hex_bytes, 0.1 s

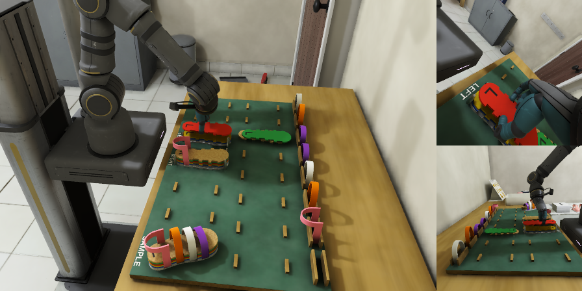R -40 593 859, -4 100 0, 11 0 99, 22, tips 14 15 91, 14 62 92, 5 37 55. Base. Camera 650, 1 61 79, 100 -1 0

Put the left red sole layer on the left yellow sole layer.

7FF80683E8107EE804EA8800800800800800800800800800800800800
